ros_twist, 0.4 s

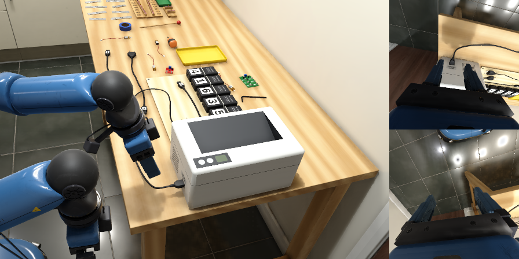R 465 -198 102, 0 0 -100, 0 100 0, 94. L 603 -25 143, 31 3 -95, -10 99 0, 50. Camera 534 -569 739, 22 71 -66, 97 -22 8

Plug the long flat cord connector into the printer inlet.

finished: true
